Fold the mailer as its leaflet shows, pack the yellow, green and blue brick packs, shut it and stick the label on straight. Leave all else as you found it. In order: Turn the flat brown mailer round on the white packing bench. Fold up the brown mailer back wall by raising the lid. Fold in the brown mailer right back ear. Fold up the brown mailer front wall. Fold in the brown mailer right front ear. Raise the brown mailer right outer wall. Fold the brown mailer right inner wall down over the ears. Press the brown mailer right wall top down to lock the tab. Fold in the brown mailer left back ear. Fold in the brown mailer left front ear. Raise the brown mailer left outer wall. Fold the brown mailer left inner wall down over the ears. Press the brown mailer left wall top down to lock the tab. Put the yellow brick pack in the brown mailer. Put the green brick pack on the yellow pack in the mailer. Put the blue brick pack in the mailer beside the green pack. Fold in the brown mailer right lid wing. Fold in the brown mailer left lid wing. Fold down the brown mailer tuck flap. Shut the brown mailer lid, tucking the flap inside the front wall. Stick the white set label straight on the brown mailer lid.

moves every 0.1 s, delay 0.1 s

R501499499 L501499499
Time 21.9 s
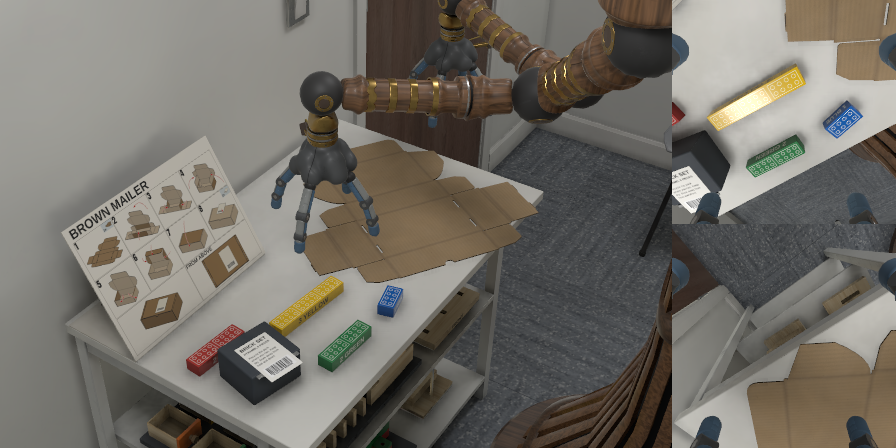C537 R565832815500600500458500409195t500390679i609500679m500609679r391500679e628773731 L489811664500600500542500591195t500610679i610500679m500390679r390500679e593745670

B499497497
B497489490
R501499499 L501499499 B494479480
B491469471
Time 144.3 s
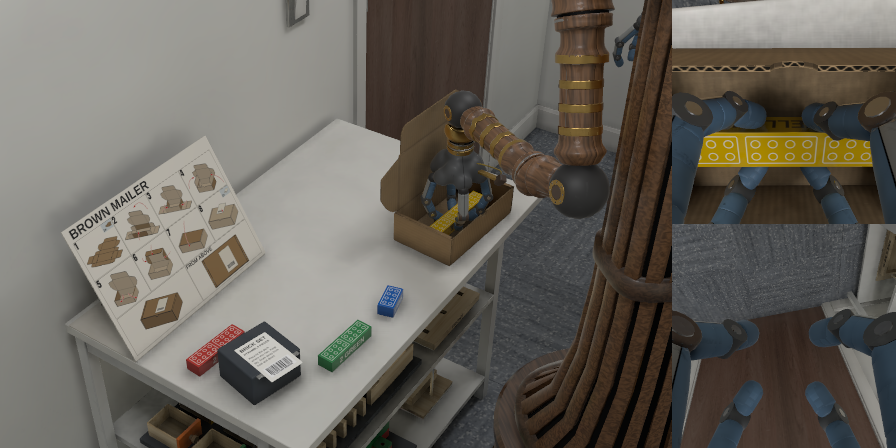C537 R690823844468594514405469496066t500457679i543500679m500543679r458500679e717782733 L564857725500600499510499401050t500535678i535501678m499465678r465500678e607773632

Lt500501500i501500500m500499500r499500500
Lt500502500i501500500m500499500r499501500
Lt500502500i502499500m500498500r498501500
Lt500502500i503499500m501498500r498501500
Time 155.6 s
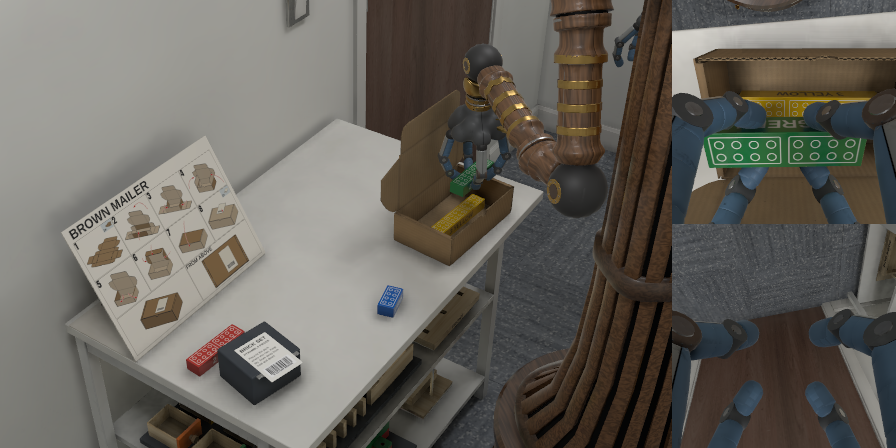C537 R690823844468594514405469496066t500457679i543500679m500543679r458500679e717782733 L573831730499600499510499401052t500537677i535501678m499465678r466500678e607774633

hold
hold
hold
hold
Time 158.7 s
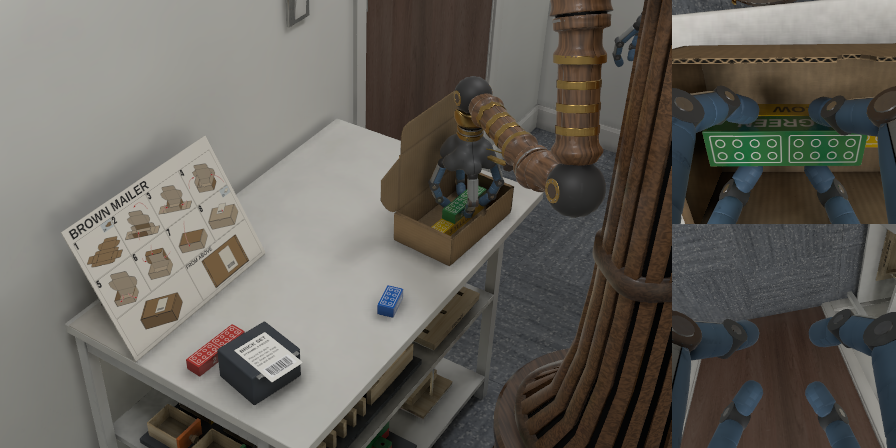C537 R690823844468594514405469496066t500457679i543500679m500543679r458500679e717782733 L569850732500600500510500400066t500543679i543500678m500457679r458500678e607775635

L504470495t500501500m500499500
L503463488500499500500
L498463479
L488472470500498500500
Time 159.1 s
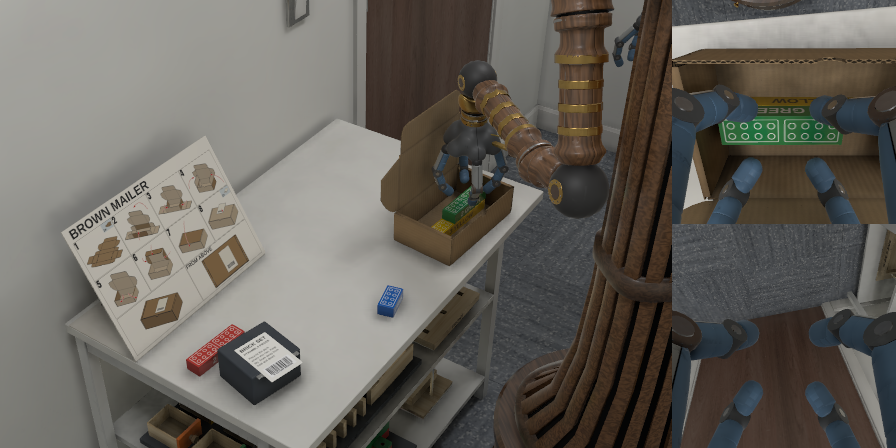C537 R690823844468594514405469496066t500457679i543500679m500543679r458500679e717782733 L570834726500600501511501401067t500544679i544500679m500457679r457500679e608772630

L479482462499497500500
L475487458499497500500
L474488458500497500500
L474488458500497500500
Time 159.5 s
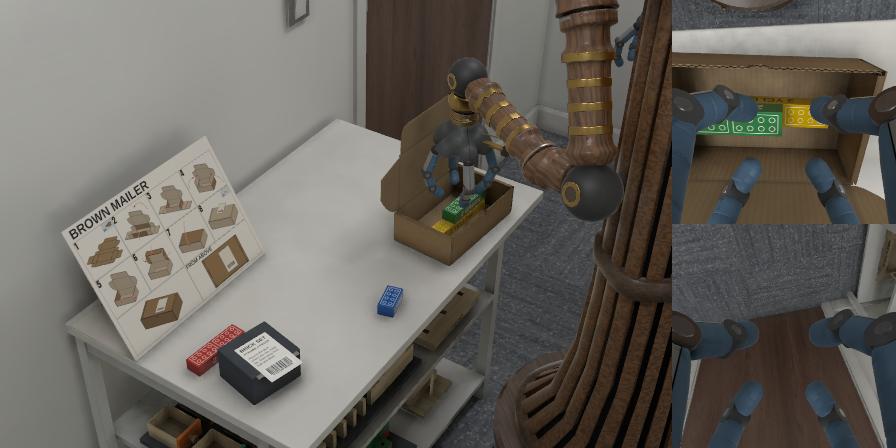C537 R690823844468594514405469496066t500457679i543500679m500543679r458500679e717782733 L560829710500600500515500401068t500544679i544500679m500457679r457500679e612766620

L474487459500497500500
L474488459499496500500
L476489462499497501500
L486493476500498501500
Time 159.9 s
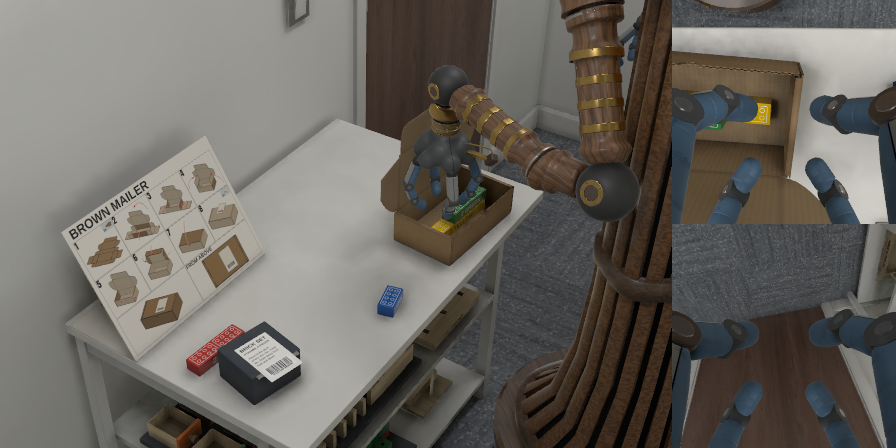C537 R690823844468594514405469496066t500457679i543500679m500543679r458500679e717782733 L549824693500600500520500402068t500544679i544500679m500457679r457500679e616761613

L495497491
hold
hold
L501500500
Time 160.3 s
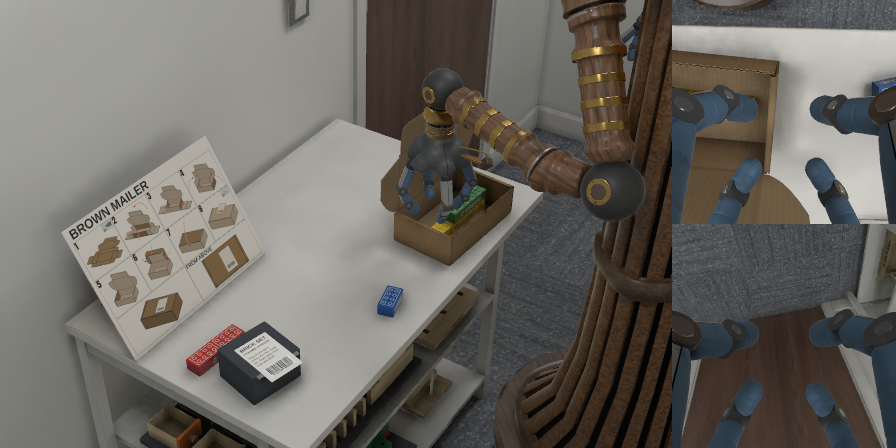C537 R690823844468594514405469496066t500457679i543500679m500543679r458500679e717782733 L548823691500600500520500402068t500544679i544500679m500457679r457500679e617760613

hold
B498502505
B493508518
B485516536
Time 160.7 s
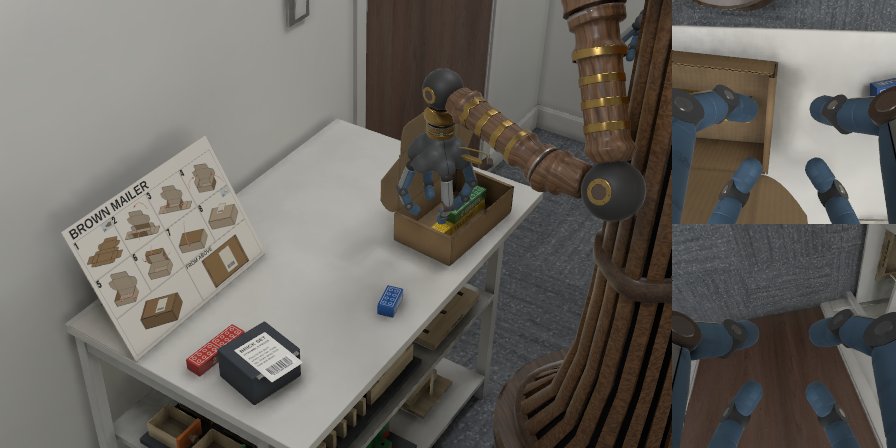C537 R686823844468594513405468494066t500457679i543500679m500543679r458500679e715782733 L547823688499600500523500403068t500544679i544500679m500457679r457500679e617760610

B479523551
B476526557
B477525555
B481520545
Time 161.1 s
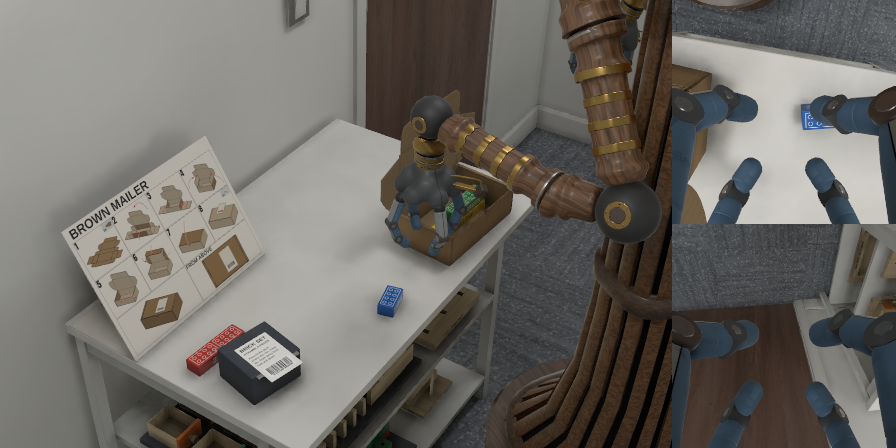C537 R650822831467594509407469478066t500457679i543500679m500543679r458500679e698782728 L539824655500600500538500407068t500544679i544500679m500457679r457500679e621760591

B488513529
B496504512
hold
hold
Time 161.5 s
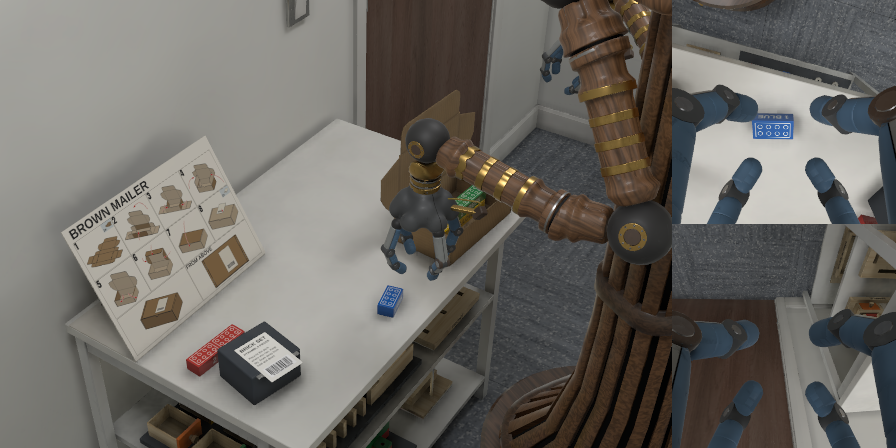C537 R640823827466594507409469474066t500457679i543500679m500543679r458500679e692782726 L538823645500600501543501410068t500544679i544500679m500457679r457500679e623760585

hold
hold
hold
hold
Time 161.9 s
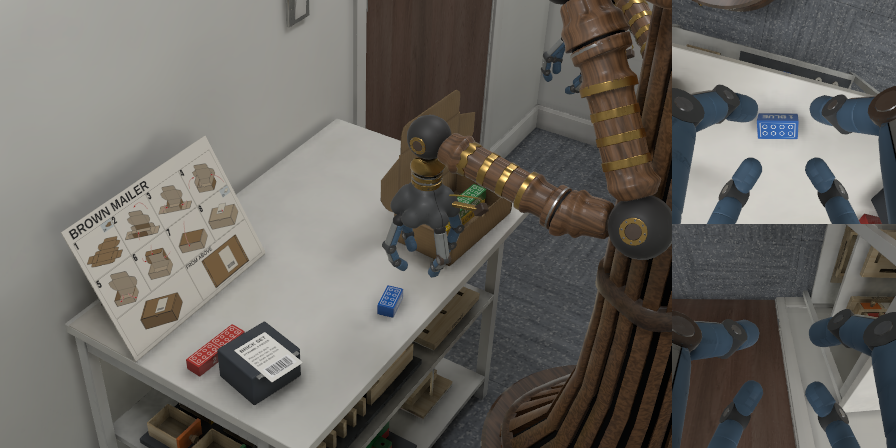C537 R640823827466594507409469474066t500457679i543500679m500543679r458500679e692782726 L538824645500600500543500410068t500544679i544500679m500457679r457500679e623760585

hold
hold
hold
L487511509
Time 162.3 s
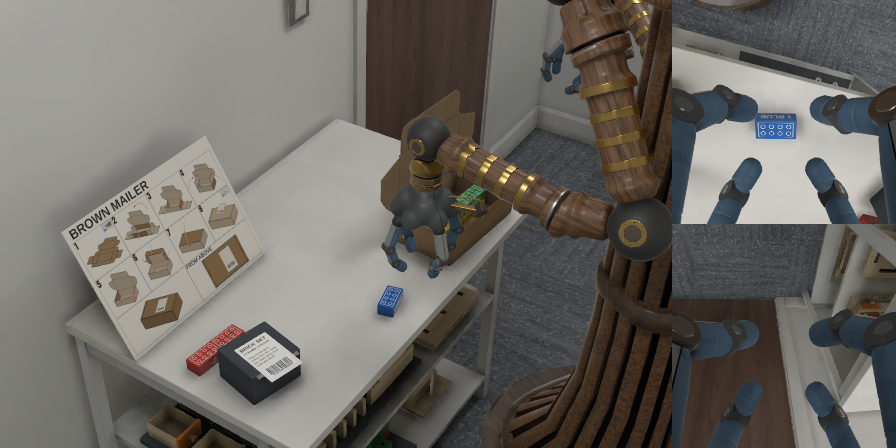C537 R640823828466594507409469474066t500457679i543500679m500543679r458500679e692782726 L538824646500600500543500410068t500544679i544500679m500457679r457500679e623760585

L474524519
L467529524
L470526522
L482515514
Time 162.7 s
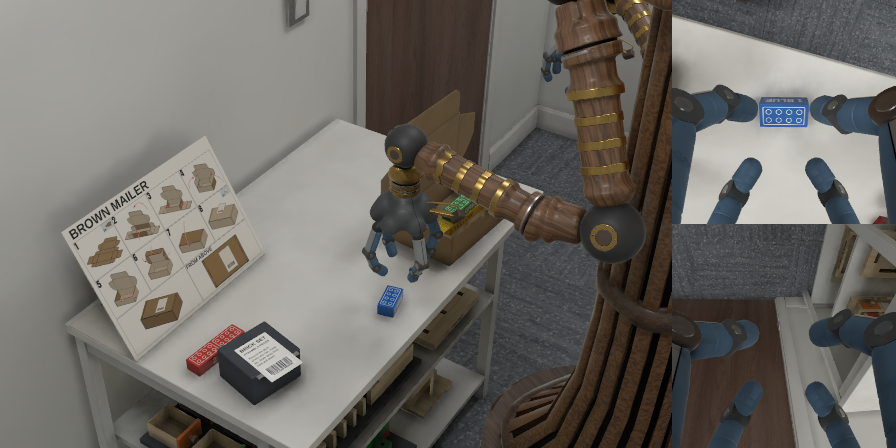C537 R640823828466594507409469474066t500457679i543500679m500543679r458500679e692782726 L525835655501600500543500410068t500544679i544500679m500457679r457500679e611770596

hold
hold
hold
hold
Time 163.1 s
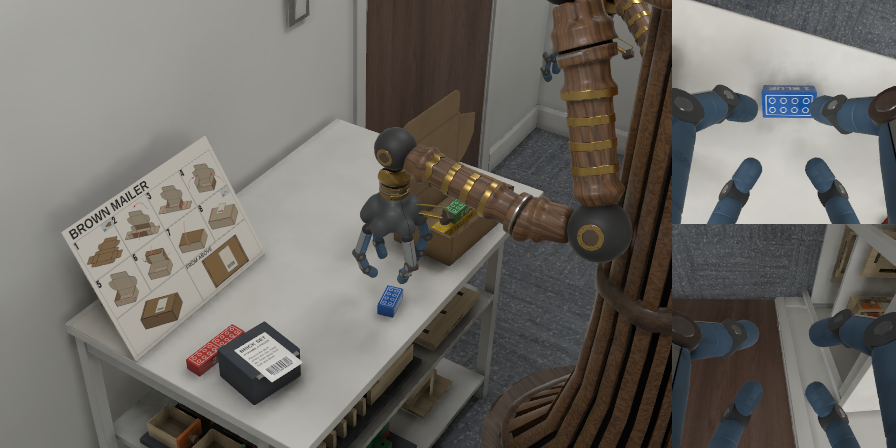C537 R640823827466594507409469474066t500457679i543500679m500543679r458500679e692782726 L524836656500600500543500410068t500544679i544500679m500457679r457500679e610771597

L500500500
L500508499
L500522497
L500531496500499500500
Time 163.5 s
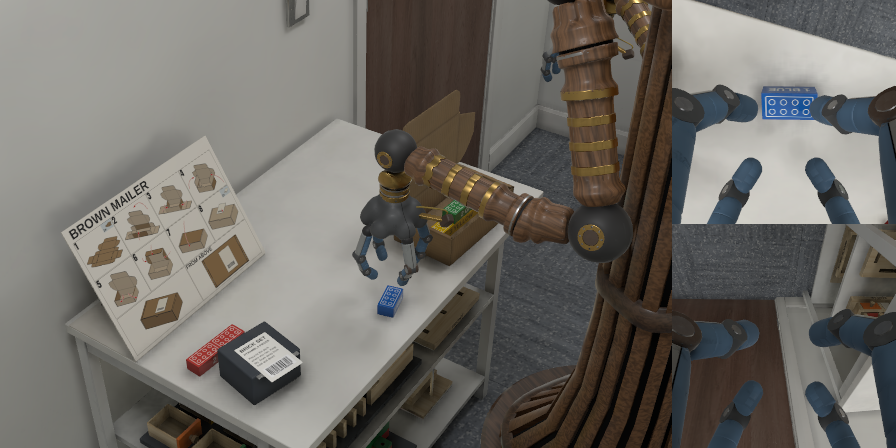C537 R640823828466594507409469474066t500457679i543500679m500543679r458500679e692782726 L524840655500600500543500410068t500544679i544500679m500457679r457500679e610771597

L500531497
L500528499
L501525499
L501520499
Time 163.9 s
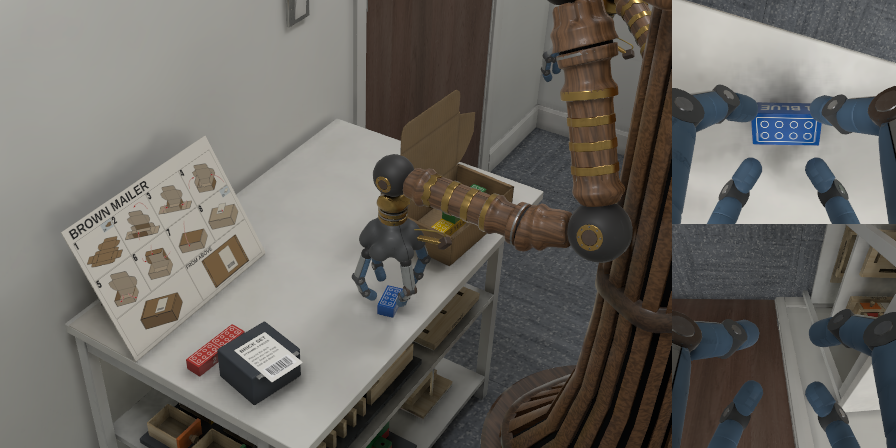C537 R640823827466594507409469474066t500457679i543500679m500543679r458500679e692782726 L523853655500600500543500410068t500544679i544500679m500457679r457500679e610771598

L501515499
L501509499
L501504499
hold
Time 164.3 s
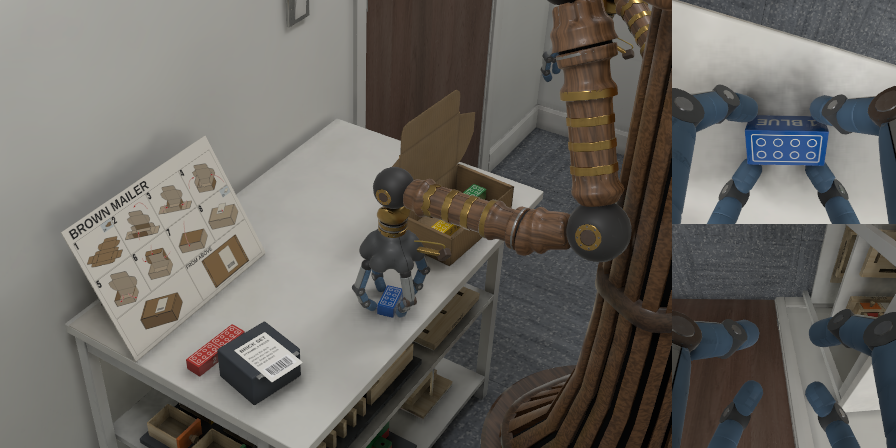C537 R640823827466594507409469474066t500457679i543500679m500543679r458500679e692782726 L523858655500600500544500410068t500544679i544500679m500457679r457500679e610772598

hold
Lt500494500i494500500m500505500r506500500
Lt500489500i488500500m500511500r512500500
Lt500488500i487500499m500511500r513500499
Lt500495500i494500499m500506500r506500499
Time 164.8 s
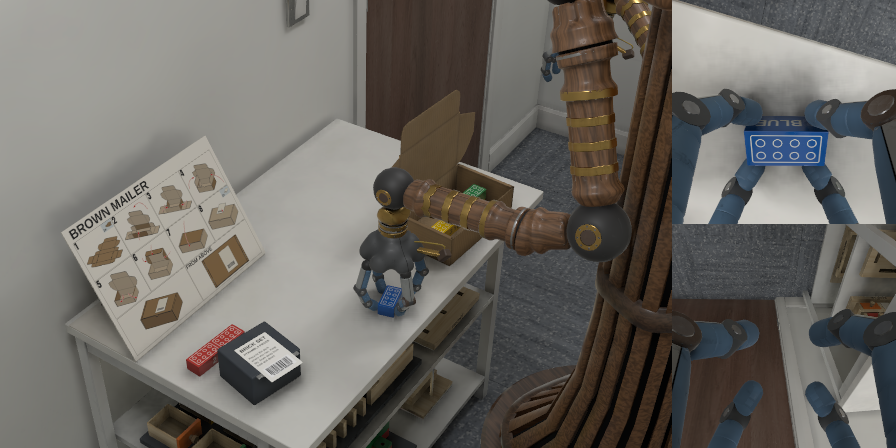C537 R640823827466594507409469474066t500457679i543500679m500543679r458500679e692782726 L523858655500600500543500410053t500536680i536500680m500463679r464499680e610771598

Lt500498498i496499497m501503498r505501497
Lt500496497i492499496m501508496r509502496
Lt500492496i488499495m501512495r514503494
Lr513503495
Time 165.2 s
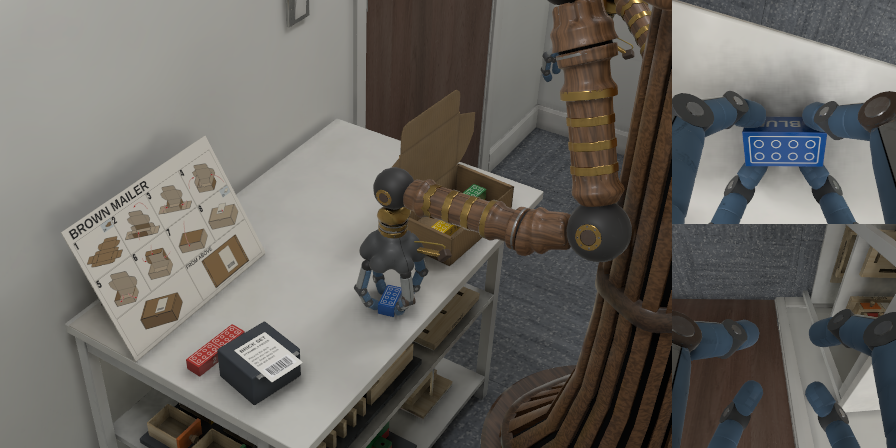C537 R640823827466594507409469474066t500457679i543500679m500543679r458500679e692782726 L523858655500600500543500410050t500535678i535502678m499465678r465498679e610772598

Li490497496m502509496
Li491495496r511505495
Li492494497m504507497
hold
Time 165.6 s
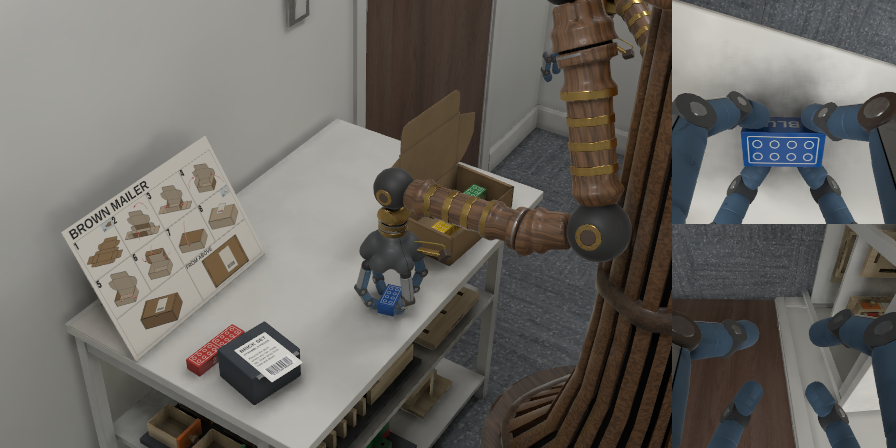C537 R640823827466594507409469474066t500457679i543500679m500543679r458500679e692782726 L523858655500600500543500410048t500534678i533502678m498466677r466497678e610772598

Li492494497r511506495
R497499488500499500500 L501494500
R489499467500497500500 L501485500
R483499452500496500500 L500473499i492493496m505507497r511508495
R482499448500496500500 L500461499
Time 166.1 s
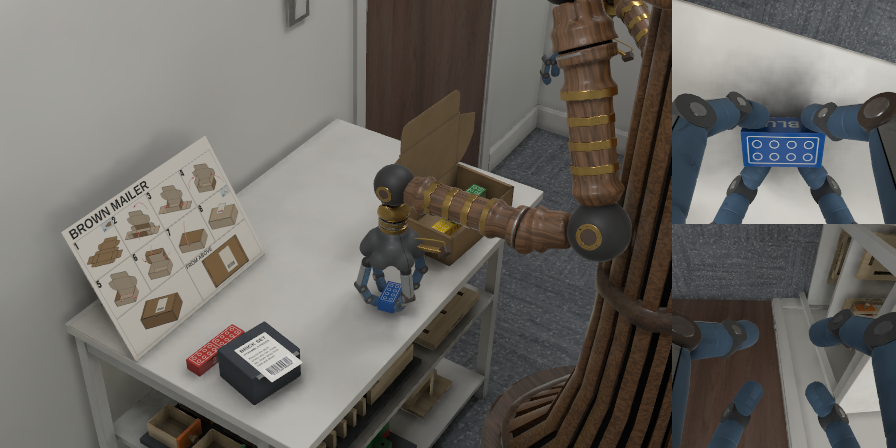C537 R637823818466594506409469471066t500457679i543500679m500543679r458500679e695784717 L524854655500600500543500410048t500534678i533502678m498466678r466498678e610771598

R482499449500496500500 L504456505500501500500
R482500450499496500500 L511459516500503500500
R481500451499495501500 L518470528499505499500i492492497m506507497r511509495
R482500451499495501500 L524484538499507499500
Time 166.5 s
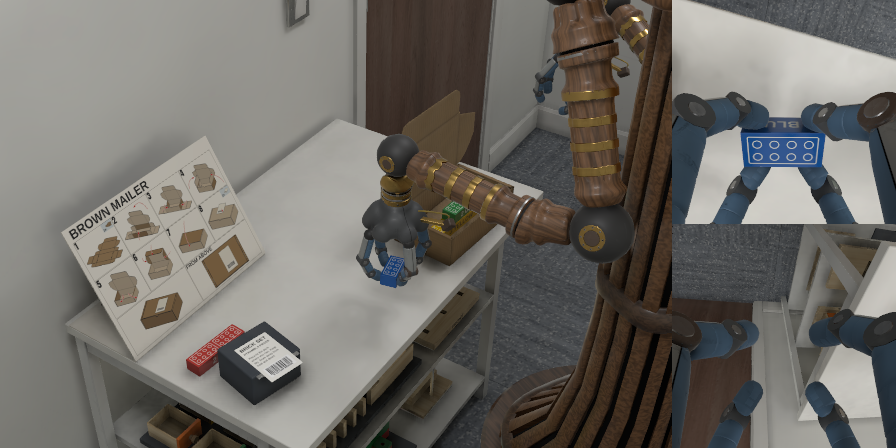C537 R629822796466594504411470466066t500457679i543500679m500543679r458500679e701785704 L526836659499600500541501409048t500534678i533502678m498466677r466498678e610771597

R482500450499495500500 L527493544500508500500
R482499449499495500500 L529496545500508500500
R482499449499496500500 L529496545500509499500m507508497
R482499449500496501500 L528496545501509499500
